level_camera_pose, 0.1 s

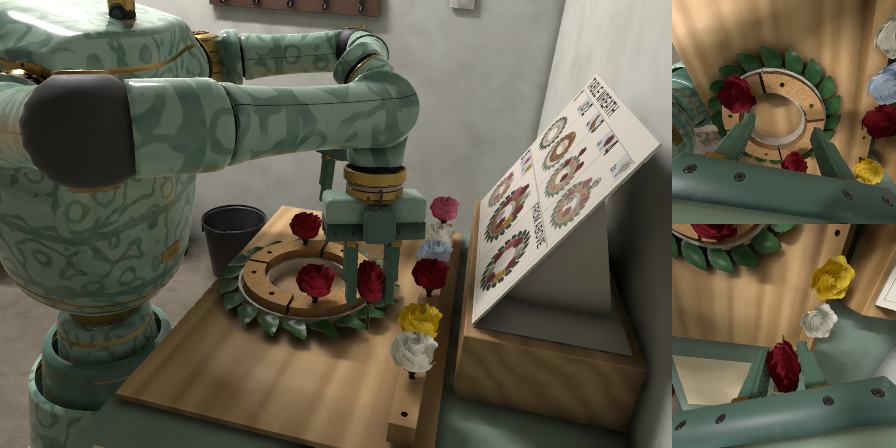R 57 356 556, 2 99 -13, 99 -1 13, 33. L 32 366 845, -9 99 -9, 79 1 -61, 70. Base. Camera 523, 2 44 90, 100 -5 0
R514589389502599487599499513033 L508592461491599491579501439070 B500500500

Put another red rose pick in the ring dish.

R506588400501599488599500513030 L518593454492599490579500439070
